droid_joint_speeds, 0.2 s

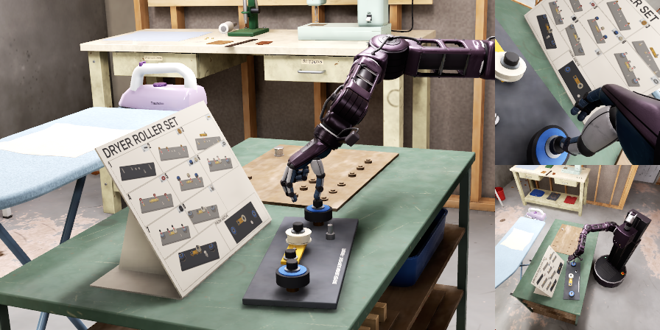R joints 98 28 -113 73 65 -63 81, 654 -166 81, 0 0 -100, 91 -42 0, 34, tips 13 16 105, 20 63 106, 5 63 105, -8 34 56, -18 33 50. Torso joints 535. Base. Camera 1510 1232 609, -44 -86 -27, -88 47 -5

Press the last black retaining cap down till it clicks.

[-0.05, -0.02, 0.00, -0.04, -0.03, 0.03, 0.01, 0.58, -0.001, -0.002, -0.005, 0.000, 0.000, 0.000, 0.000, 0.000, 0.000, 0.000, 0.000, 0.000, 0.000, 0.000, 0.000, 0.000, 0.000, 0.000, 0.00]
